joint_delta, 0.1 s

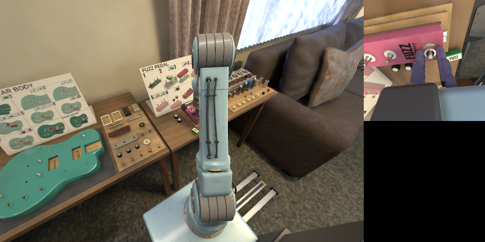R joints 28 32 -6 110 -6 44 37, 459 -256 869, -1 1 -100, -100 -6 0, 18. Torso joints 459. Camera 7 141 1447, 58 -37 -73, -54 -84 0

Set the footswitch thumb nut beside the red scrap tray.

R561494584512434492272482
